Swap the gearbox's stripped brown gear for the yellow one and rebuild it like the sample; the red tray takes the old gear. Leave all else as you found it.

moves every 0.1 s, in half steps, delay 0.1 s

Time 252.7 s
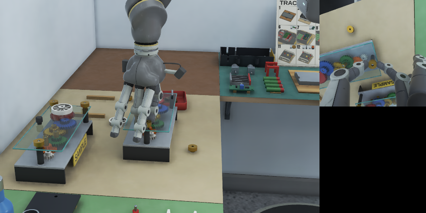C522 R493622532500600500441500419020t500477676i530611668m500520677r470612667e549479564

R500498500499610502500i500493504r500492505
R500500500499610502500i500492504r500492505e523500455
R500498500500610500500i500493504r500492505
R500498500500610500500i500493503
R500500500500610500500i500494503r500497502
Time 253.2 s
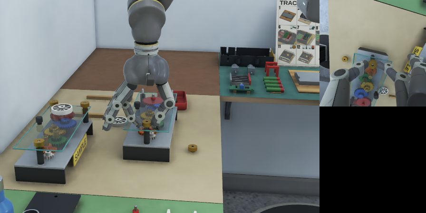C522 R492622532500600500400500502020t500477676i530601674m500520678r470602674e554479555

R502500501500610500500
R502500501500610500500
R500500500500610500500i500498501r500501499
R502498501500610500500
R502500501500610500500
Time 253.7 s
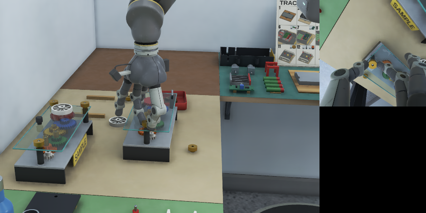C522 R493622532500600500454500589020t500477676i530595676m500520678r470600675e560482544

R500500500500610500500m500489496r500498500
R500498500500610500500
R502500501502610501500r500496501
R501500498502606501500r500496502
R501498498500568500500
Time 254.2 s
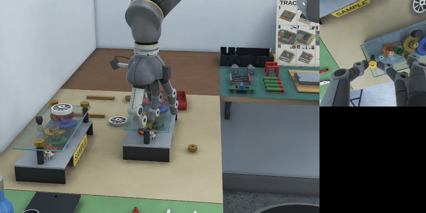C522 R493622532500600500555500583020t500477676i530595676m500520678r470597675e567488534

hold
R500500500500502500500
hold
hold
R500498500499496502500t500506498m500491497
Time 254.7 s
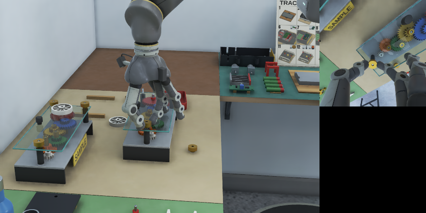C522 R493622532500600500571500570020t500477676i530595676m500520678r470595676e569490531

R500498500499484502500t500502499m500497499
R500498500500444500500t500499500m500501500
R500500500500406500500t500498500m500502500
R499500502500388500500t500497500m500502500
R499498502500386500500
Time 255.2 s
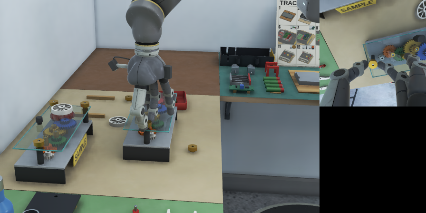C522 R493622532500600500516500599025t500475676i530595676m500523678r470595676e565486537

R500498500500386500500
R500500500500386500500i500504498m500501500r500504498
R500500500500386500500i500509496r500509496
R500500500501388498500i500516491r500516491
R500498500501388498500i500516490m500501500r500518489e479492535
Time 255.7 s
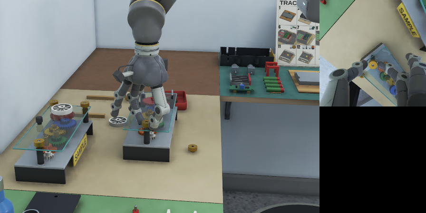C522 R493622532500600500426500567027t500474676i530600674m500524678r470600674e559481546

R500498500500386500500i500515490r500516489
R502500501500386500500t500499500i500514490r500514490
R501500503500388500500i500511492r500510492
R499500502500388500500i500507494
R500500500501388498500r500503497
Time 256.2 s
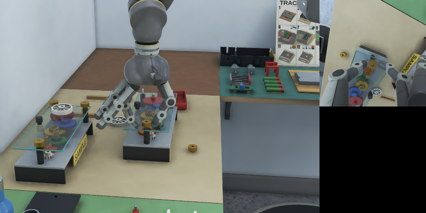C522 R493622532499600500411499454029t500473676i530623659m500525678r470622659e552478559

R500500500501388498500i500502498
R500500500500386500500i500504497
R502500501500386500500
R502498501500388500500i500502498
R500500500500388500500i500501499
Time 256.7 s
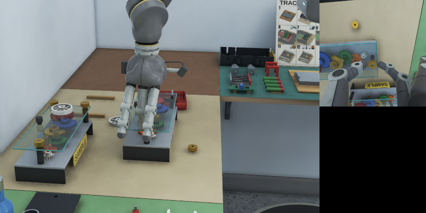C522 R493622532500600500500500400029t500473676i530625657m500525678r470624657e547479570

R500500500500388500500
R500500500500388500500
R501500503500396500500
R499500502500434500500
hold
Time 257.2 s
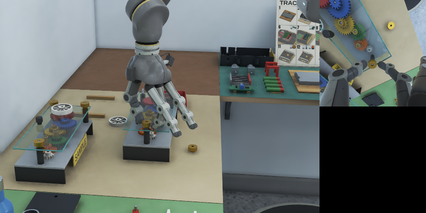C522 R493622532500600500579500439029t500473676i530625657m500525678r470624657e543481578

hold
hold
Rt500505500m500495500
R500500500500506500500
R500500500500520500500m500495500
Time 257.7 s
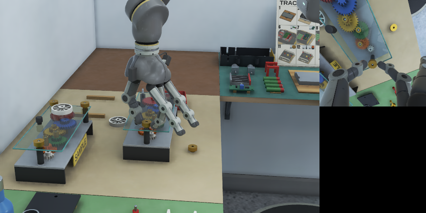C522 R493622532500600500580500440024t500475676i530625657m500522678r470624657e543482579

R500500500500538500500t500499500m500495500
R500500500500570500500t500502499i500499501m500496498r500499501e512492473
R500500500500598500500t500505498i500494505m500492497r500495504
R498498499500608500500t500509497i500493506m500488495r500493506
R500500500500610500500i500493506m500490496r500492506
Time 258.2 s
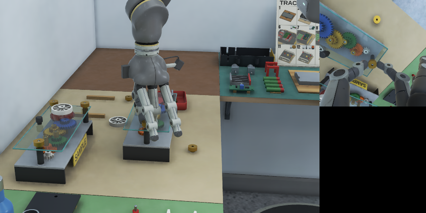C522 R493622532500600500521500402021t500476676i530621660m500520678r470621660e546480572

R500500500500612500500i500492506m500490497r500492506
R500498500500612500500i500492506r500492506
R500498500500610500500i500492506r500492505
R500498500500610500500i500492505r500492505
R500498500500610500500i500492505r500492505
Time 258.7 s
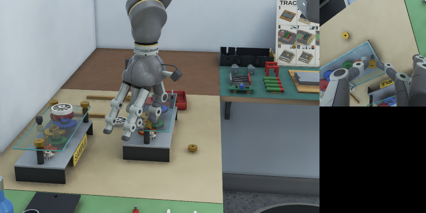C522 R492622532500600500431500427020t500476675i530611668m500520678r470610668e550479564

R500500500500610500500i500492505r500492505
R500500500500610500500i500492504r500492505
R500498500500610500500r500491504
R500500500500610500500e527506455
R500500500500610500500i500496502r500495502
